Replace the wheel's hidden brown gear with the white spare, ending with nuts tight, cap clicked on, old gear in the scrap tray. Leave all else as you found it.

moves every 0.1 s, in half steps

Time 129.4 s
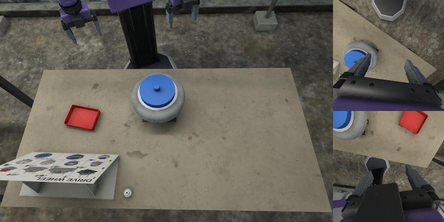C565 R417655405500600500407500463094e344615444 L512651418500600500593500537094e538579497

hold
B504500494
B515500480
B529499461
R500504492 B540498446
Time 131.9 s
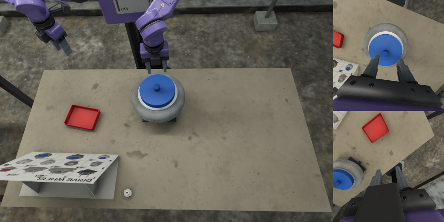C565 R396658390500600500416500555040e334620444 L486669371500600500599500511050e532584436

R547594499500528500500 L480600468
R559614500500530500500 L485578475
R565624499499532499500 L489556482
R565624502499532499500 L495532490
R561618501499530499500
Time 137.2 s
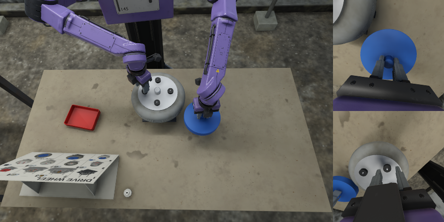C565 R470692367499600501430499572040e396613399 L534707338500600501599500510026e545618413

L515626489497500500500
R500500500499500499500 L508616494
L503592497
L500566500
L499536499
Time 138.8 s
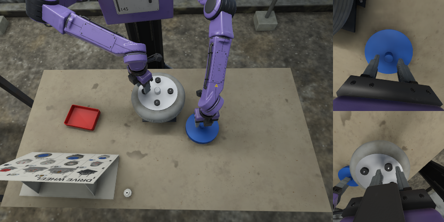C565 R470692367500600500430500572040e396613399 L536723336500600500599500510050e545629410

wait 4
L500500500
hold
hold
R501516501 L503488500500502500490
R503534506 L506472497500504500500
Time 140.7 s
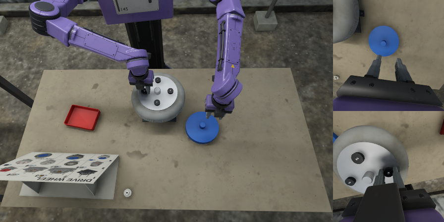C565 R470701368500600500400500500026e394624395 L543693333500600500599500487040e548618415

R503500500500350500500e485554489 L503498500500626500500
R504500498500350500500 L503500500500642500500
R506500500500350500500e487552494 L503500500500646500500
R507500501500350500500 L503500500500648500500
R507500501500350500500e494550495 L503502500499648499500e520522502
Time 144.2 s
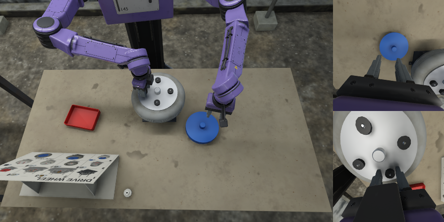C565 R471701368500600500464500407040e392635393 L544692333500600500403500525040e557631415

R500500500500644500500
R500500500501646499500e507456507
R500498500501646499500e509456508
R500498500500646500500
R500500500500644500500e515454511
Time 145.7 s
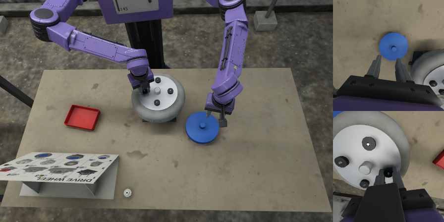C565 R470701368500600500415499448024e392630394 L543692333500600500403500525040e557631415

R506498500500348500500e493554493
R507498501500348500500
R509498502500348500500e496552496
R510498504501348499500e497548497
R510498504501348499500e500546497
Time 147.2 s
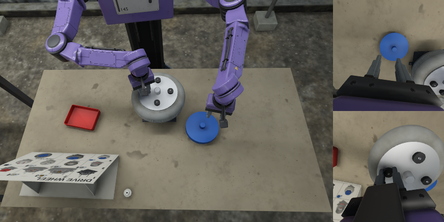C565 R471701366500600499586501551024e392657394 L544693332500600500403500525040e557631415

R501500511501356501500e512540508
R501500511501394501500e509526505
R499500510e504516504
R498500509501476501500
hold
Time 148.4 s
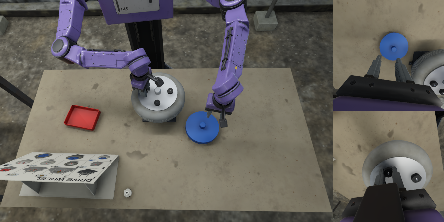C565 R471701367500600499536501593024e393662396 L544692332500600500403500525040e558631415

hold
hold
R498500509501542501516
R498500509501588501500e494476495
R498500509501624501500e490466493
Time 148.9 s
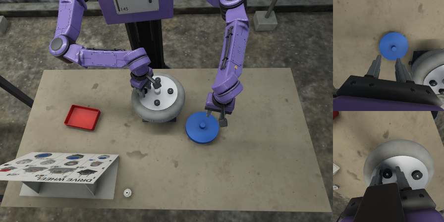C565 R471701367500600499551500586040e393660395 L543692333500600500403500525040e558631415

R499498501500638500500e490462493
R500500497500640500500
R500500497500642500500e491462495
R500500500501642499500
R499498501501642499500e496466496
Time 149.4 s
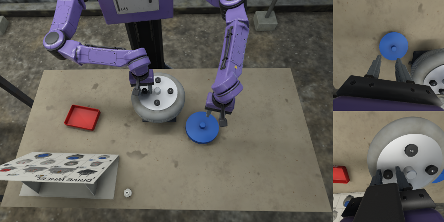C565 R471701368500600500600500496040e391653394 L543692333500600500403500525040e558631415

R499498501500642500500
R499500499500642500500e497462497
R500500500500642500500
R500500500500642500500e499462499
R500498500500640500500
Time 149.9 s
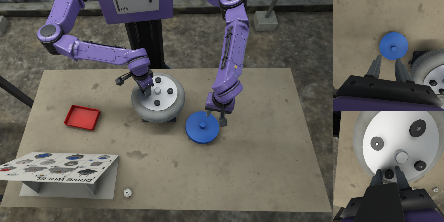C565 R471701368500600500551500414040e391644393 L543692333500600500403500525040e558631415

R500500500500640500500e506460500
R500498500500642500500
R500500500501642499500e500460503
R500498500500642500500
R499500501501642499500e502462504
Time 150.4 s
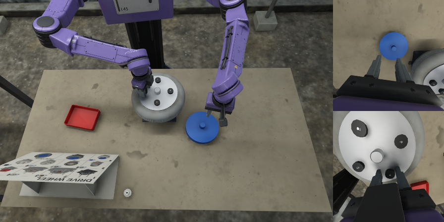C565 R471701368500600500466500406040e392636393 L543692333500600500403500525040e558631416

R500498500500642500500
R500500500500642500500e509462505
R500500500500640500500
R500500500500640500500e512458508
R499498501500642500500
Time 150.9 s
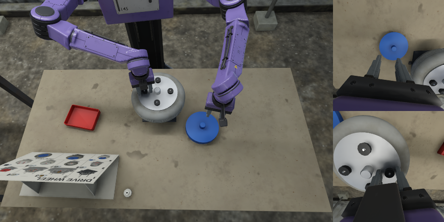C565 R471701367500600500401500487040e394627395 L543692333500600500403500525040e558631415

R499498501500642500500e515456511
R500498500500642500500
R500500500499626499460e515464511
R500500500499552499500
R500500500500464500500e490516496
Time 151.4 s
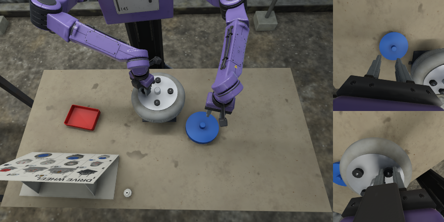C565 R471701368500600500419500559024e397619397 L543692333500600500403500525040e558631415

R500500500500394500500
R500500500500362500500e479550487
R500500500500352500500
R501500499500348500500e484554488
R503500500500348500500
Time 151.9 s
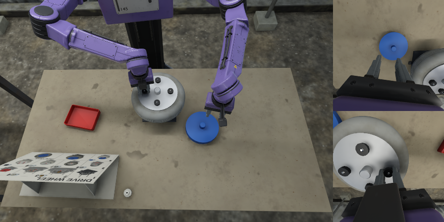C565 R470701368500600499405500470024e393626395 L543692333500600500403500525040e558631415

R504500498500348500500e485552492
R506500500500348500500
R507500501500348500500e495554493
R507500501500348500500
R509500502500348500500e498552496 L504500501
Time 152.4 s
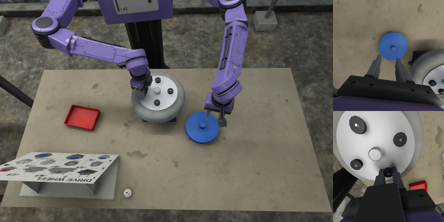C565 R469701367500600500478499403024e391636394 L543692333500600500403500525040e558631415

R510500504500348500500e500548497
R510500504500348500500e501550499 L503500503e501500501
R510500507501348499500e500548500
R509500508501348499500e506548500
R510500509501348499500e504546501
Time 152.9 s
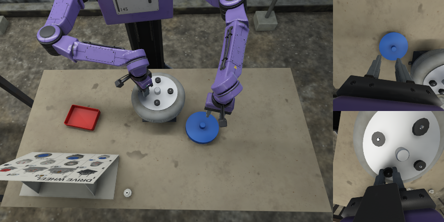C565 R470701366500600499565500424024e390645393 L543692333500600500403500525040e558631416

R509500511503348500500e506546503
R508500512503348500500e507548504
R508500512503348500500e506548505
R505500512503348500500e509546505
R505500512503348500500e507544507
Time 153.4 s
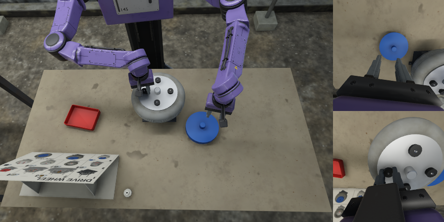C565 R470701366500600499598500518024e391654394 L544692333500600500403500525040e558631416

R502500513501348501500e509544508
R502500513501348501500e510544509
R501500511501348501500e513544509
R499500510501354501500e513540509
R499500510501394501500e509530508
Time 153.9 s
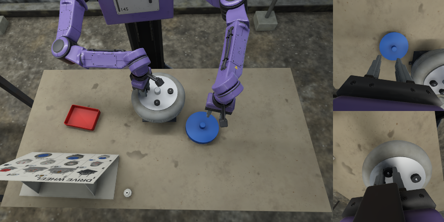C565 R471701367500600499534501594024e393662396 L544692333500600500403500525040e558631416

R498500509501438501500
hold
hold
hold
hold
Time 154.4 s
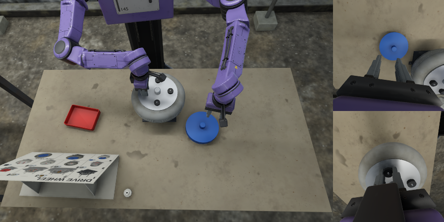C565 R471701367501600499508501600024e394665396 L544692333500600500403500525040e558631416

R496502507501546501516
R496502507501592501500e491472492
R496500504501632501500e487462491
R500498500500644500500
R500500497500648500500e491460492
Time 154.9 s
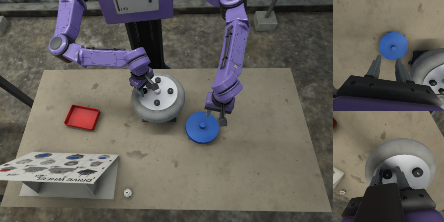C565 R471701368500600500570500572040e393660395 L543692333500600500403500525040e558631416

R500500497500650500500
R499500501500650500500e491462495
R499498501500650500500
R499498501500650500500e493460496
R500498500500650500500
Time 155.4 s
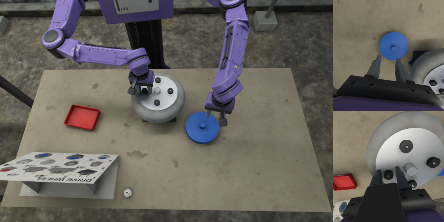C565 R471701368500600500599500486040e391651394 L543692333500600500403500525040e558631416

R500500500500650500500e497458497
R500500500500648500500e496460499
R500500500500648500500
R500498500500648500500e500460500
R500498500500650500500
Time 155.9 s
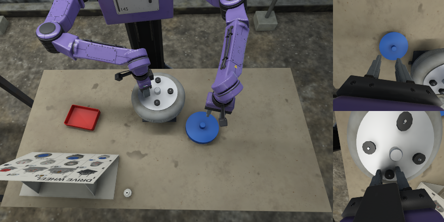C565 R471701368500600500528500404040e391642393 L543692333500600500403500525040e558631416

R500500500500650500500e500456503
R500500500500650500500e503460503
R500500500499650499500
R500498500499650499500e503456506
R500500500500648500500
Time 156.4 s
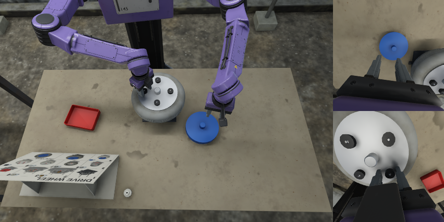C565 R471701367500600499431499428040e392633394 L543692333500600500403500525040e558631416

R500498500501648499500e510456507
R500498500501648499500
R500498500500650500500e513454509
R500500500500650500500
R500500500500650500500e518454513
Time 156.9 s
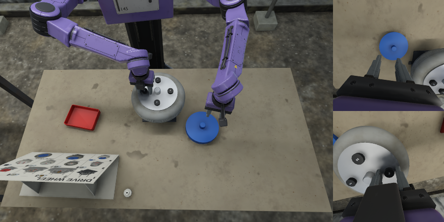C565 R471701368500600500403500523040e395624395 L543692333500600500403500525040e558631416

R499500499500634500460
R500498500500556500500e506484505
R500498500499466499500
R500498500500394500500e480536490
R500498500500362500500
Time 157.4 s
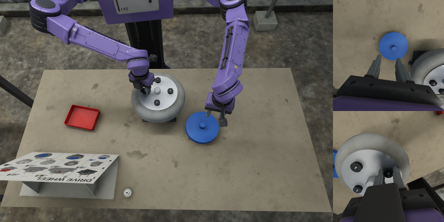C565 R471701368500600500405500530026e396621396 L543692333500600500403500525040e558631416

R500498500500354500500e479554487
R501498499500350500500
R503498500500350500500e484552491
R504498498500350500500
R506498500500350500500e490552493
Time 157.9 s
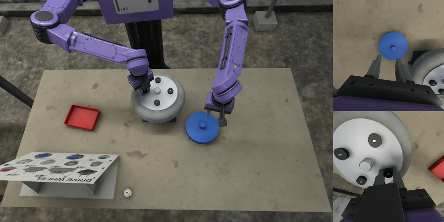C565 R470701367500600500425500434026e392631394 L543692333500600500403500525040e558631416

R507498501500348500500
R507498501500348500500e493548496
R509498502501348499500e494548497
R510498504501350499500e497552497
R509498505501350499500e501548499
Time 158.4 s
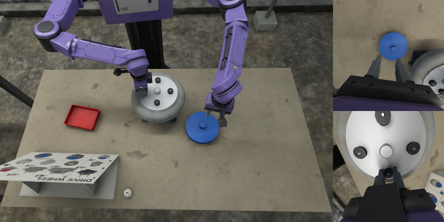C565 R469701367499600499519500402026e391640393 L543692333500600500403500525040e558631416

R510498507501348499500e500544500
R509498508501348499500e499544501
R510498509501348499500e504544501
R509500511501348499500e506548503
R508500512503348500500e507546504
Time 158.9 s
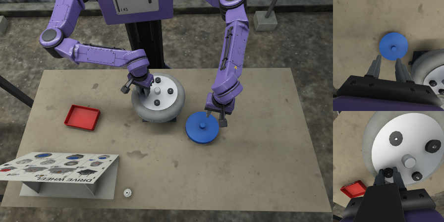C565 R470701366500600499591500458026e391649393 L543692333500600500403500525040e558631416

R508500512503348500500e506546505
R505500512503348500500e509544505
R505500512501348501500e510544507
R502500513501348501500e510542507
R502500513501350501500e512544508
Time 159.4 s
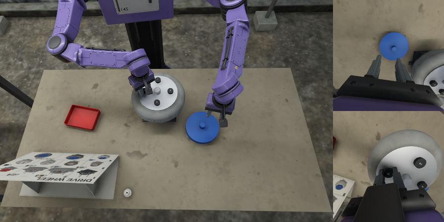C565 R471701366500600499582500557026e392657394 L544692333500600500403500525040e558631416

R501500511501350501500e513544509
R499498510501356501500e513540509
R498494509503394500500e510526507
R499490507
R497490506
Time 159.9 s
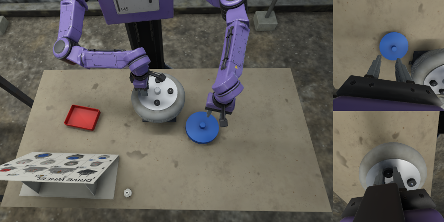C565 R471700367500600499511501599026e394664396 L544692333500600500403500525040e558631416

R497492506
hold
hold
hold
R497484506 L486496512500504500500
R497470506 L473496521500506500500
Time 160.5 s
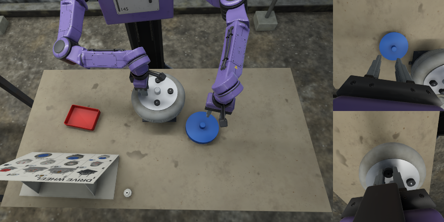C565 R471699367501600500509500600026e394664396 L543692333500600500403500525040e558631416

R497460506 L451496539500512500500
R497460506500506500500 L431496556500518500500
R497470503500540500500e498470493 L414496568500522500500
R500484500500580500500e495468493 L405500576500526500500
R501494499500612500500e493462493 L399502579500526500500
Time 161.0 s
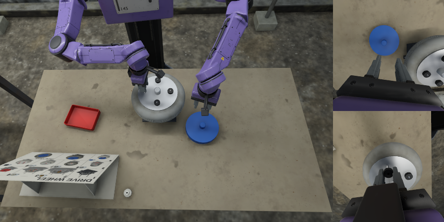C565 R471693368500600500525500597026e393658395 L530692343500600500407500536040e563626420

R499500501500620500500 L397502582501528501500
R492500512500596500500 L394500582501528501500
R482502526500564500500 L397498582501526501500e497488503
R469504550500546500500 L402498576501526501500e493490499
R458510570500540500500 L412500568501522501500e490492496
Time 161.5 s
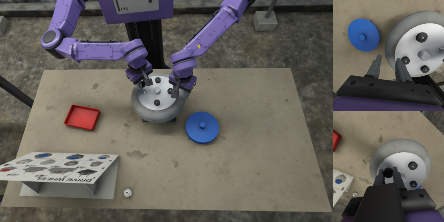C565 R469693371500600499577500564026e389651394 L509692359500600499415500553040e564623422

R449520586501544501500 L431500553500518500500e488492495
R443532596503548500500 L450500541500512500500
R440550599503550500500e426516525 L471500523500508500500
R441568598501548501500e432526528
R447592589501544501500e439546531
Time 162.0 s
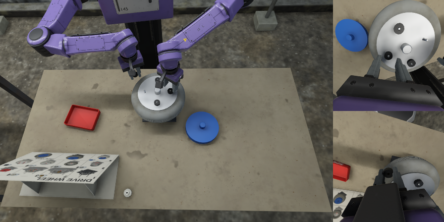C565 R459699387501600499592500539026e374652398 L500692367500600499420501560040e562622421

R453610579501538501500e449554532
R460622569503534500500e459566536
R464628561500530500500e464566537
R471628550500524500500e472568537
R478622539500518500500e482564535
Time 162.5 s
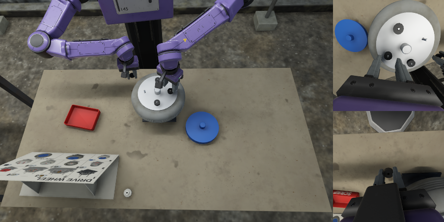C565 R449724403500600500599500512026e366664405 L499692367500600500421500561040e562622421

R489600525500512500500
R494572513
R497542503
R499520501499500499514
hold
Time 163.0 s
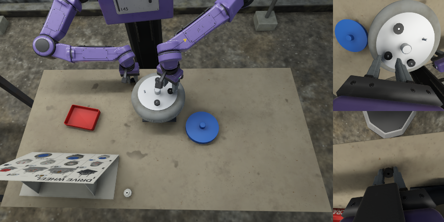C565 R448739406500600500600500506040e365672408 L499692367500600500421500561040e562622421

hold
hold
R500496500
R500482500
R500468500
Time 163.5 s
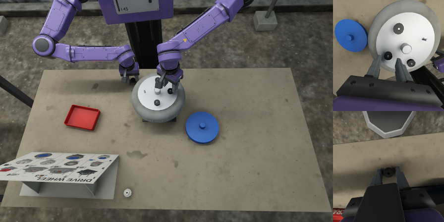C565 R448738406500600500600500507040e365671409 L499692367500600500421500561040e562622421

R500458500e498482493
R500458500e497484494
R500468500
hold
hold
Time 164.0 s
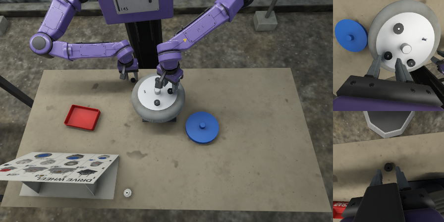C565 R448731406500600499600500507040e364668407 L499692367500600500421500561040e562622421

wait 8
L501500499
L501502499
hold
hold
hold
R491488495500506500500 L500518497
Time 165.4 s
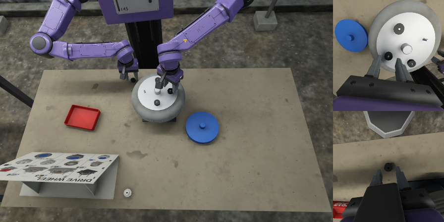C565 R448731406500600499600500507040e364668407 L500692367500600500421500561040e562622421

R479472487500512500500 L500536497
R463446475500520500500 L500548497
R447424466500528500500e450448517 L500548497
R435406458501534501500e442438523 L500534500
R428396454501540501500e438434530 L500518500500492500460
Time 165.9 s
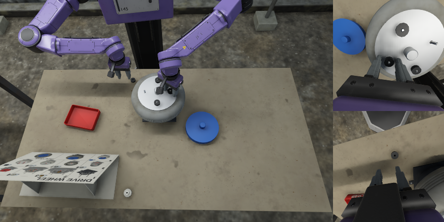C565 R439718400500600499599500490040e357661410 L500700366500600500420500561037e562625419

R425392452501542501500 L499506501500454500500
R424392450500542500500 L503502500500408500500e492480500
R427396453500540500500 L503502500500372500500
R433404455500536500500 L503502500500356500500
R446422465501530501500 L503502500500352500500e479458503
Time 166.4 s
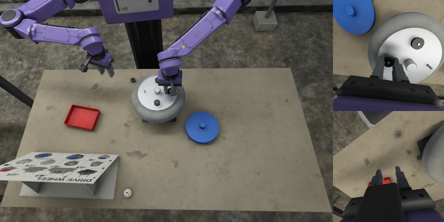C565 R424698391501600499593499463040e345647418 L499701366500600500400500496025e560621419

R462444474501528501500 L503502500500352500500
R478468483501556501500e491484510 L503502500501350501500
R490484491501594501500e494488503 L503502500501350501500
R497494497500624500500 L503502500501350501500
R500498500500636500500 L503502500501350499500e462454506
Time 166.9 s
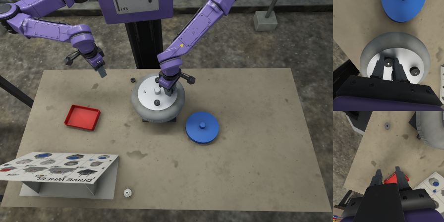C565 R420692388500600500561500421040e343643420 L499701366499600500453499412025e555612420

R501500499500640500500 L503502500501350499500
R501500499500642500500 L503502500501350499500
R501500499500642500500e499478501 L503502500501352499500
R500500500500642500500 L501502499500352500500e447456508
R500500500501642499500 L501502499500350500500
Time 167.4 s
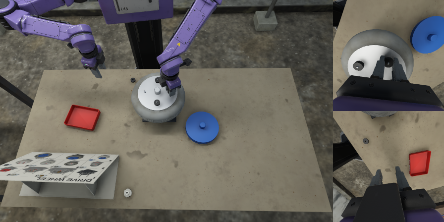C565 R420692388500600499467499405040e343638420 L499701366500600500553500415024e545602422

R501500499501642499500 L501502499500350500500
R501500499501642499500e501484501 L501502499500350500500
R501500499500642500500 L501502499500350500500
R500500500500642500500 L501502499501350499500e434472511
R501500499500642500500 L501502499501352499500
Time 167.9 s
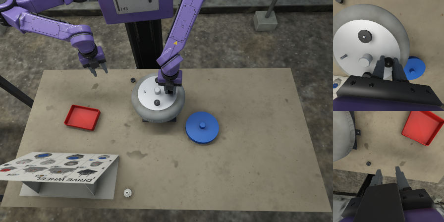C565 R420692388500600500403500476040e343634421 L499701367500600500600500503024e532594425

R501500499500642500500e501482501 L501502499500352500500
R501500499500642500500 L501502499500352500500
R501500499500642500500 L503502497500350500500
R500500500500636500500e503480503 L504502498500366500500
R503500500500598500500 L504502498500442500500
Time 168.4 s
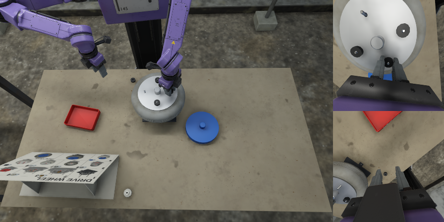C565 R420692388500600500426500567040e344630421 L499701366499600500551500586024e518591427

R503500500500556500500 L504502498500530500516
L504502498500602500500
L503502500500634500500e564512485
R500500500 L500500500499644499500
L497500500499646499500
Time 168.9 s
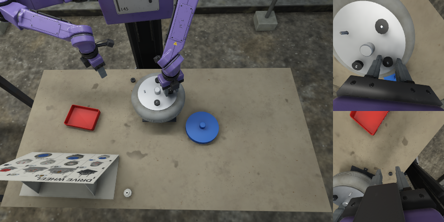C565 R421692388500600500437500578040e344629421 L500701366499600500590501543040e525592426

L497500500499646499500e570526485
L500500500500646500500
L501500499500644500500
L501500499500644500500
L500500500499644499500e560540490
